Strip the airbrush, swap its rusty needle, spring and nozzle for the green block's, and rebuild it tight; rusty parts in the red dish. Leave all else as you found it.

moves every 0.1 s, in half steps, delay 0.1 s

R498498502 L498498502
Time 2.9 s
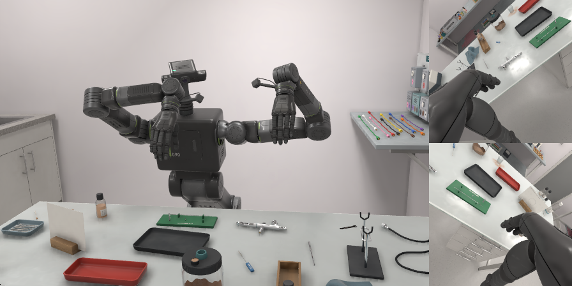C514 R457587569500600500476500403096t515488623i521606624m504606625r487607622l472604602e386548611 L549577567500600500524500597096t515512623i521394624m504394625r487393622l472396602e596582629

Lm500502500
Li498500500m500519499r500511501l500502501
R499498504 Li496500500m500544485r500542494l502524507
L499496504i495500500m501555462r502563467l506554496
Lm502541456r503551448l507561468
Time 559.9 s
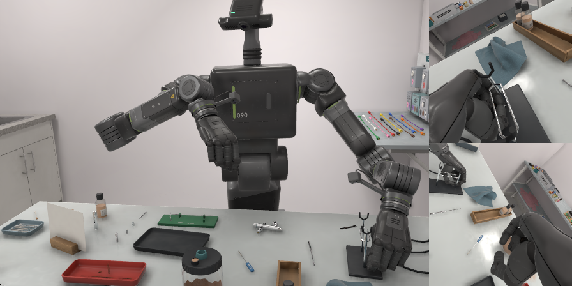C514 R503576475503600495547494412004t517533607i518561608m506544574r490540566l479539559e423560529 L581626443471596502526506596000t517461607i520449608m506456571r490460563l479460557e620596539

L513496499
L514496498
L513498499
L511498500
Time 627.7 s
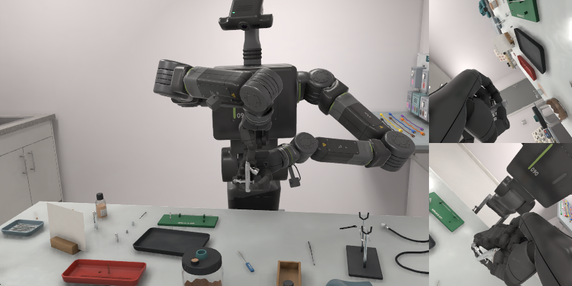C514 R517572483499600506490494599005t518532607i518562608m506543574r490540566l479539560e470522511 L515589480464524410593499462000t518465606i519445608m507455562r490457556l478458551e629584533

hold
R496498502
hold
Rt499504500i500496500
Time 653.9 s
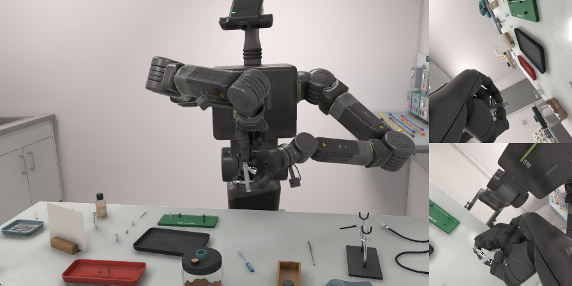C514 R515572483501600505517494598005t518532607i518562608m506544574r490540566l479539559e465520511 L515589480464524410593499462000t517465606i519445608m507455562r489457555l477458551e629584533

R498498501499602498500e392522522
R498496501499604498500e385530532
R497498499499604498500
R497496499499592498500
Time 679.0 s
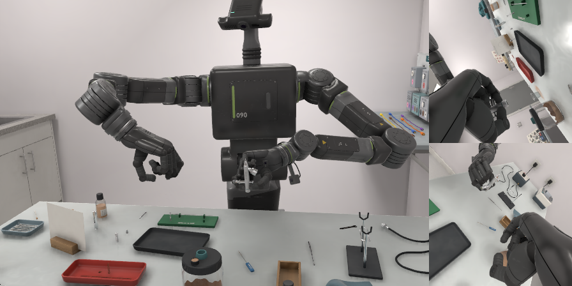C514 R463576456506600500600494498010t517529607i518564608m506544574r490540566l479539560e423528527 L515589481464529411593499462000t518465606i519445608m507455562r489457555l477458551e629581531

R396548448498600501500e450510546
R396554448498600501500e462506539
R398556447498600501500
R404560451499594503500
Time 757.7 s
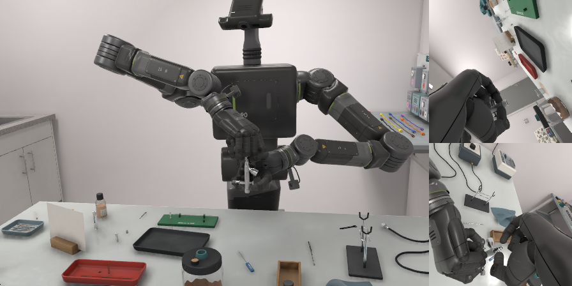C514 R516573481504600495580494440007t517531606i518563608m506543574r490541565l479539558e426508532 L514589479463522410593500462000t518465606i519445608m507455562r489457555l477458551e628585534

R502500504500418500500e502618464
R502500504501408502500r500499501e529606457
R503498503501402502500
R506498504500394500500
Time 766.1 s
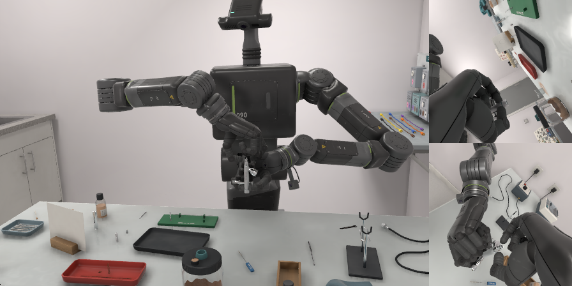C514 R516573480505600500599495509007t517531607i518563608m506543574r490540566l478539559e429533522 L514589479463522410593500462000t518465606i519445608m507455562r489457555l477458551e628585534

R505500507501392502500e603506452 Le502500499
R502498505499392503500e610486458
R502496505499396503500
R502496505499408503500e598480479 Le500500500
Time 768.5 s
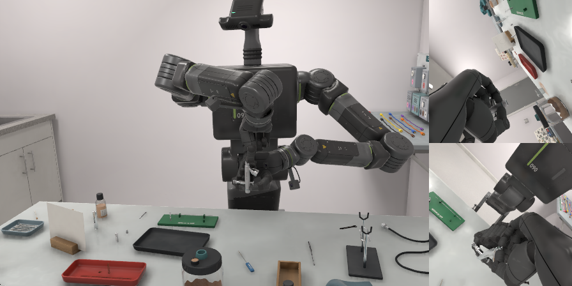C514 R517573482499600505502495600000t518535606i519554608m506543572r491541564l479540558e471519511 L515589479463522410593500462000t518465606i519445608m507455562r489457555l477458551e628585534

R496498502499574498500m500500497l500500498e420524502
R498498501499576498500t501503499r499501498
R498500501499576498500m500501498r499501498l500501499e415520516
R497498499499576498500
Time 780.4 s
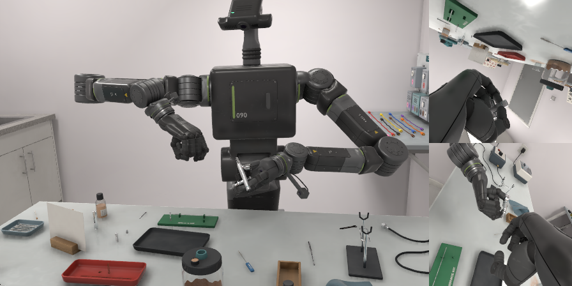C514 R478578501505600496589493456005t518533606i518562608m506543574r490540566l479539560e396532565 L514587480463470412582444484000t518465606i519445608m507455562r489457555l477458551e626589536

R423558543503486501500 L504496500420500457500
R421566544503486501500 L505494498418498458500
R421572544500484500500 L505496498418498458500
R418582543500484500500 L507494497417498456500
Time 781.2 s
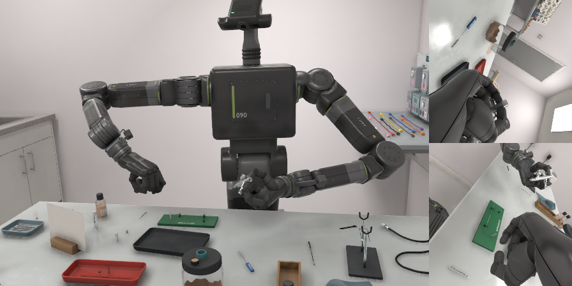C514 R444609520506600498597493475005t518533606i518562608m506543574r490540566l479539560e392541592 L514584482427435479537437568000t518465606i519445608m507455562r489457555l477458551e627593541

R470560516500494500500 L505490496418500458500
R488538507 L505488498423500460500
R499520503 L505490498431500463500
R502506499 L504490500448500472500
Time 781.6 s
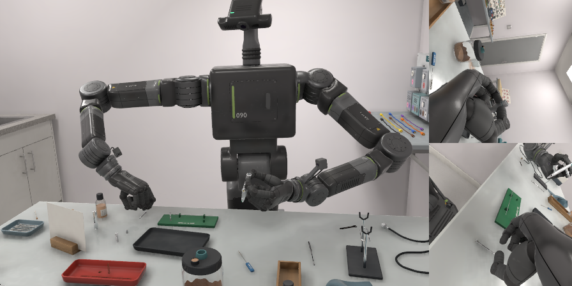C514 R437622524507600499598493480005t518533606i518562608m506543574r490540566l479539560e392541592 L514583482410458511522477595000t518465606i519445608m507455562r489457555l477458551e630585535

L503492501467500484500
L503496501483500492500
hold
hold
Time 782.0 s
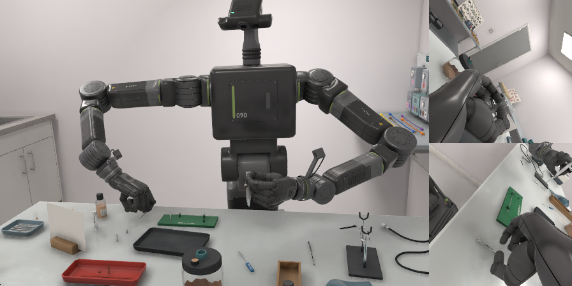C514 R437623523506600499598493480005t518533606i518562608m506543574r490540566l479539560e392541591 L514583482405476520520500598000t518465606i519445608m507455562r489457555l477458551e631581532

hold
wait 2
R504496498 L504498498
hold
hold
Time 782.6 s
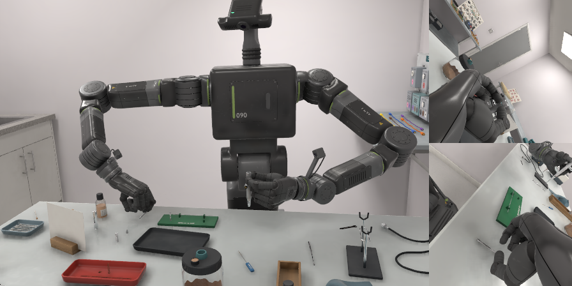C514 R437623523506600499598493480005t518533606i518562608m506543574r490540566l479539560e392541591 L514583482405476520520500598000t518465606i519445608m507455562r489457555l477458551e631580532

R503498501 L503498501
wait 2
R503502501501502502500 Lt500480488
R503508501501504502500
R503514501500508500500
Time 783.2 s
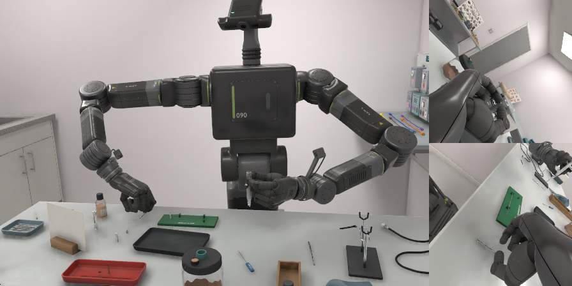C514 R437623523506600499598494479005t518533606i518562608m506543574r490540566l479539560e392541591 L515583482405476520520500598000t518465606i519445608m507455562r489457555l477458551e631580532

R503516501500510500500
R502516504500508500500
R503514501
R502508499498502501500
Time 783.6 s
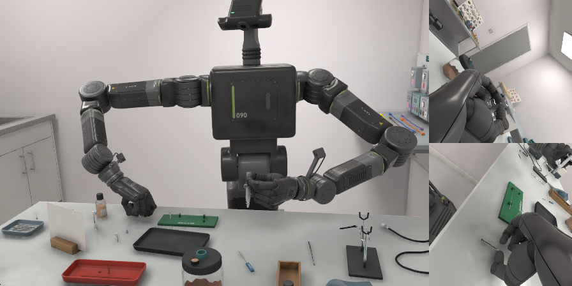C514 R437627524506600499596494474005t518533606i518562608m506543574r490540566l479539560e392542591 L515583482405476520520500598000t517464606i519445608m507455562r489457555l477458551e631580532

R503504501
hold
Rt500499501
hold
hold
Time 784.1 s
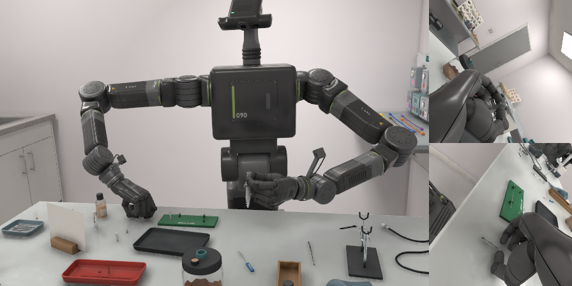C514 R437628524506600498596494473004t517533606i518562608m506543574r490540566l479539560e392542591 L515583482405476520520500598000t517464606i519445608m507455562r489457555l477458551e631580532

Rt500504501i500495500
hold
Ri500495500
Rt500502500i501495500
Ri501495500
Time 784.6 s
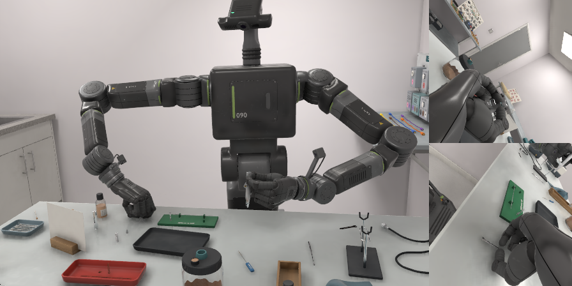C514 R437628524506600498596494473000t517537606i518557608m506543574r490540566l479539560e392542591 L514583482405476520520500598000t517464606i519445608m507455562r489457555l477458551e631580532

Rt500501500i501495500
Rt500502500
Rt500503500i500498500
Rt500504500
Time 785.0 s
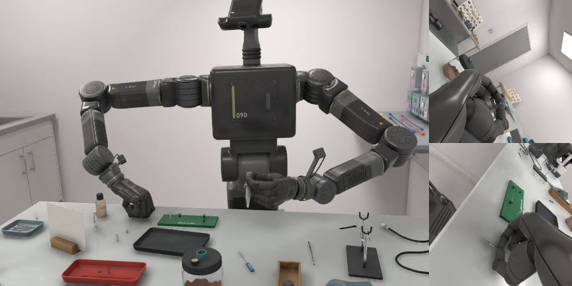C514 R437628524506600498596494473000t517538606i519552608m506543574r490540566l479539560e392542591 L515583482405476520520500598000t517464606i519445608m507455562r489457555l477458551e631580532

Rt500501499i500498499r500500499l500500499
Rt501503498i501496498m501500497r500500497l500500497
R502500499
Ri501495498m500500497r500500497l501500497
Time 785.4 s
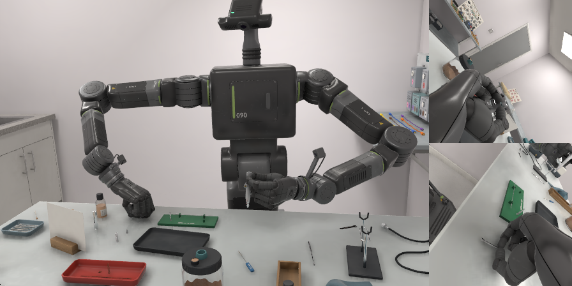C514 R437628524506600498596494473000t518539606i520552608m506543573r490540565l479539558e392542591 L515583482405476520520500598000t517464606i519445608m507455562r489457555l477458551e631580532

Rm500500497r500500497l501501497
Lt503480488
Rm500500497r500500497l500500498
Rm500500497r500500497l500500498
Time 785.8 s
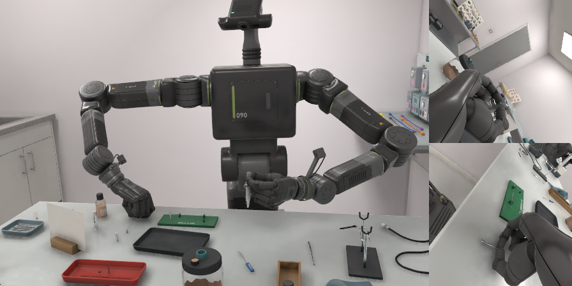C514 R437628523506600498596494473000t518538606i520551608m506543569r490540561l479540555e392542591 L515583482405476520520500598000t517464606i519445608m507455562r489457555l477458551e631580532

hold
Rm500501498r500501498
Rm500501498l500501499
hold
Rr499501499
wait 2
R501492502
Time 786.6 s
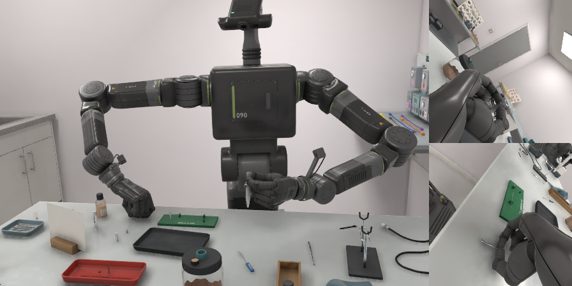C514 R437628523506600498596494473000t518538606i520551608m506544565r490542558l478541552e392542591 L515583482405476520520500598000t517464606i519445608m507455562r489457555l477458551e631580532

R503480501
R506456499492498501500
R512434497485496500500
R522414495471494500500
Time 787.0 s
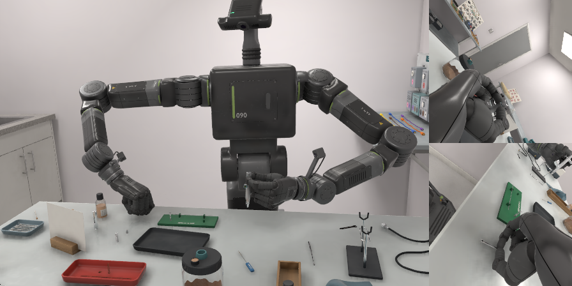C514 R437624523505600496596494474000t518538607i520551608m506544565r490542558l478541552e392541593 L514583482405476520520500598000t517464606i519445608m507455562r489457555l477458551e631580532

R531400491462490499500
R542396486457488502500
R551400482456488500500
R561406475453488499500e508510529 L502498499500504500500
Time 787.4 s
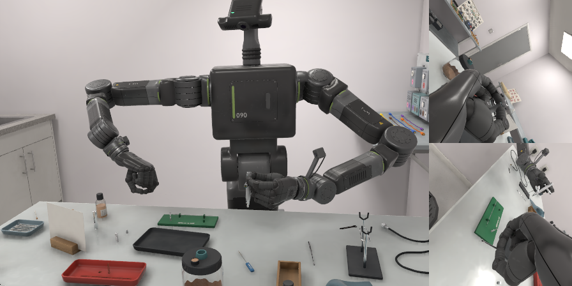C514 R443605521506596473598489482000t518538607i520551608m506544565r490542558l478541552e393541605 L515583482405476520520501598000t517464606i519445608m507455562r489457555l477458551e631580532

R566414471454488501500e503512512 L502498499500508500500
R571420467454488501500 L502498499500512500500
R576428464454488501500 L501500497500518500500
R582436462453488499500 L501500497500522500500
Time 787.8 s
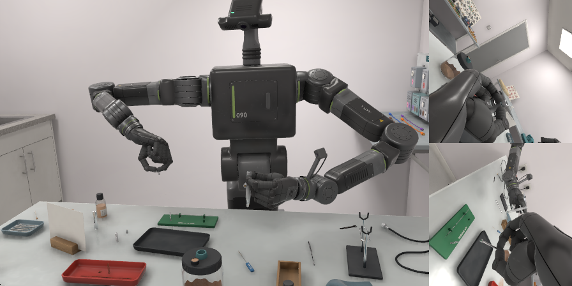C514 R456586514509582444599486495000t518538607i520551608m506544565r490542558l478541552e394542608 L515583483406476525525501597000t517464606i519445608m507455562r489457555l477458551e631577530

R587442459453488499500 L504498498502522499500
R587450459456488500500 L502498499502518499500
R585458460459488501500 L502498499500512500500
R574468465465490500500
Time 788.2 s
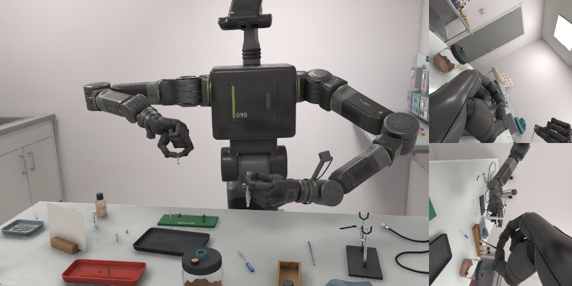C514 R473573505515560421599486508000t518538607i520551608m506544565r490542558l478541552e392541597 L515583483411476538539500592000t517464606i519445608m507455562r489457555l477458551e628568523

R560478473473492499500
R549484478478494499500
R548486479478494501500
R551486477477494502500
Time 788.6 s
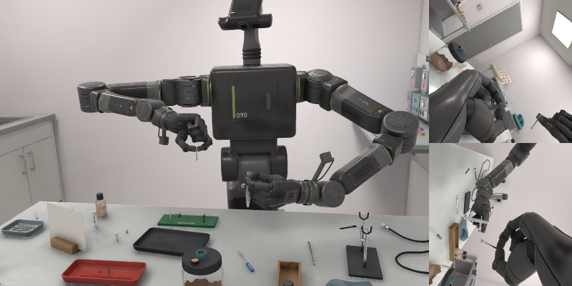C514 R487567497520541411598489517000t518538607i520551608m506544565r490542558l478541552e393540579 L515583483412476540541500591000t517464606i519445608m507455562r489457555l477458551e628567522

R558488472474494501500
R566488466471494500500
R573488461469494499500e532572418
R585490456465492500500e548590411
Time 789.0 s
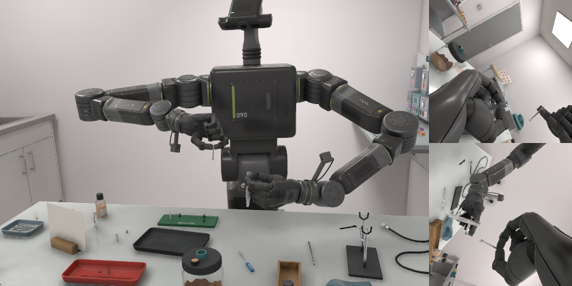C514 R498565492524527407597492523000t518538607i520551608m506544565r490542558l478541552e396546568 L515583483412476540541500591000t517464606i519445608m507455562r489457555l477458551e628567522

R589498454463490501500e560594414
R575506462468492501500e555578436
R550514476478496501500
R525514491489498500500
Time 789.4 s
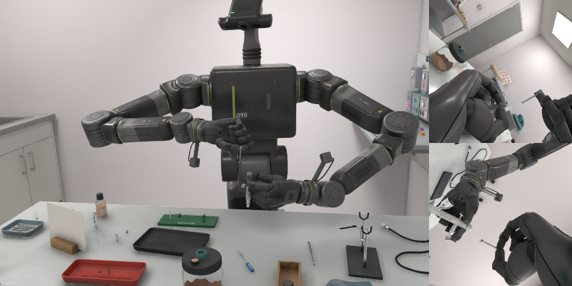C514 R515564482530504405595498530000t518538607i520551608m506544565r490542558l478541552e406563551 L515583482412476540541500591000t517464606i519445608m507455562r489457555l477458551e628567522

R507510501
hold
R499500503
hold
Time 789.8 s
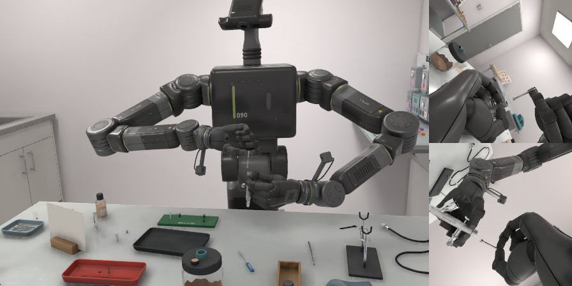C514 R518566481531500405595500531000t518538607i520551608m506544565r490542558l478541552e409568549 L515583483412476540541500591000t517464606i519445608m507455562r489457555l477458551e628567522

hold
Lt504480488
hold
hold
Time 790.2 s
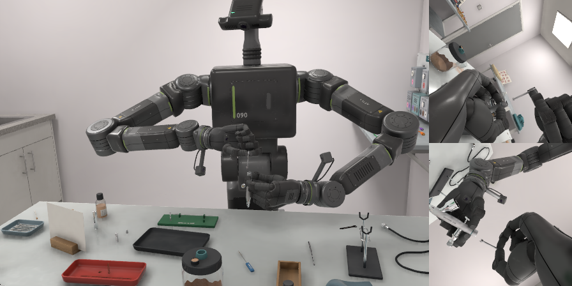C514 R518566481531500405595500531000t518538607i520551608m506544565r490542558l478541552e409568550 L515583483412476540541500591000t517464606i519445608m507455562r489457555l477458551e628567522

R500498504 L500498504
L500498504
hold
hold
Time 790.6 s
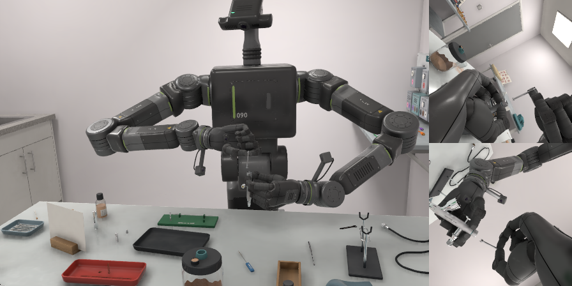C514 R518567481531500405595500531000t518538607i520551608m506544565r490542558l478541552e409568550 L515583483412476540541500591000t518465606i519445608m507455562r489457555l477458551e628567522

hold
R502498504499500498500
R502498504500500496500
R503500503503500492500
R503500501502500490500
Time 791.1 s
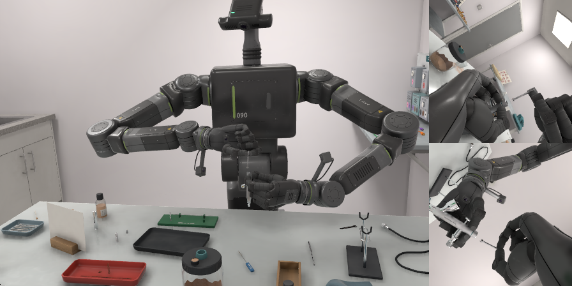C514 R518567481531500405595498531000t518538607i520551608m506544565r490542558l478541552e409569550 L515583483412476540541500591000t518465606i519445608m507455562r489457555l477458551e628567522

R503502501501500488500
R501504502502500490500
R502506504
R502504504
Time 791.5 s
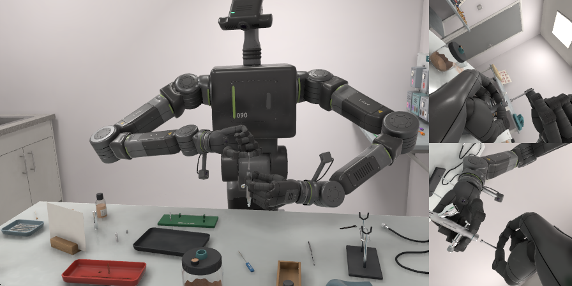C514 R518568481531500405595491531000t518538607i520551608m506544565r490542558l478541552e411575552 L515583483412476540541500591000t518465606i519445608m507455562r489457555l477458551e628567522

hold
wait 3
R502500504
R503504503
R503506501500498500500
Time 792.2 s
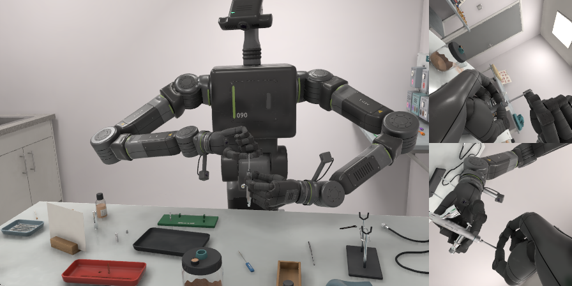C514 R518568481531500405595491531000t518538607i520551608m506544565r490542558l478541552e411576553 L515583483412476540541500591000t518465606i519445608m507455562r489457555l477458551e628567522

R501506502
R499506503
R499506503
R501506502
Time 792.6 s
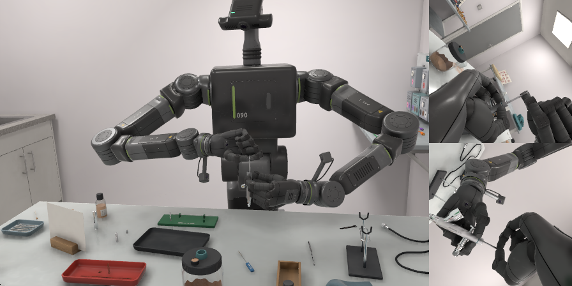C514 R519570481532500405594490532000t518538607i520551608m506544565r490542558l478541552e411577553 L515583483412476540541500591000t518465606i519445608m507455562r489457555l477458551e628567522

R501506502
R501504502
hold
hold
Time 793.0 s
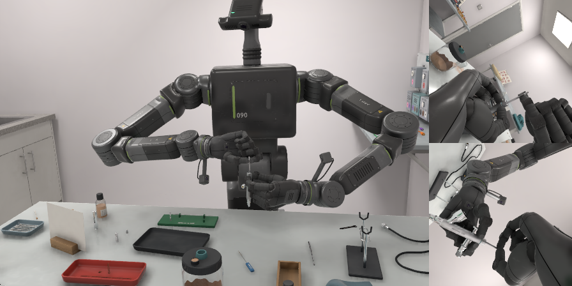C514 R519571481532500405594490531000t517538606i520551608m506544565r490542558l478541552e411578554 L515583483412476540541500591000t518465606i519445608m507455562r489457555l477458551e628567522

hold
hold
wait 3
R502498504
hold
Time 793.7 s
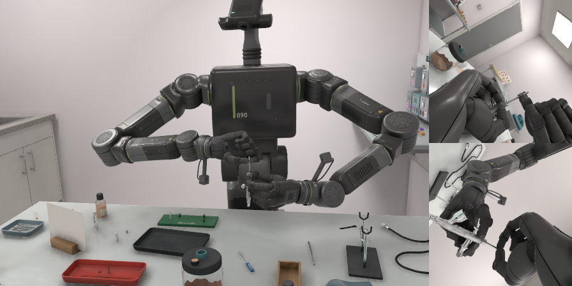C514 R519571481532500405594490531000t517538606i520551608m506544565r490542558l478541552e411578554 L515583483412476540541500591000t518465606i519445608m507455562r489457555l477458551e628567522

R499498503
hold
R500498500
hold
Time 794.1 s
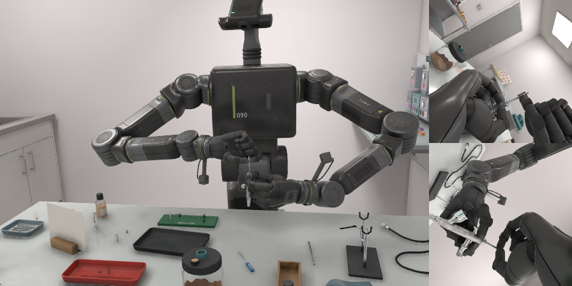C514 R518571481532500405594490531000t517538606i520551608m506544565r490542558l478541552e411577554 L515583483412476540541500591000t518465606i519445608m507455562r489457555l477458551e628567522

R503498501
R503500503
R502500505
hold
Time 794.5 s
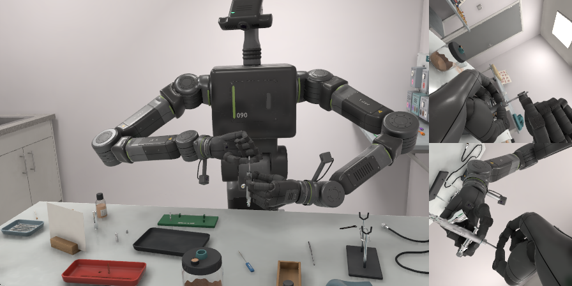C514 R519571481532500405594490532000t517538606i520551608m506544565r490542558l478541552e412578554 L515583483412476540541500591000t518465606i519445608m507455562r489457555l477458551e628567522

R498498505
R499498503
R498498501
R501498497
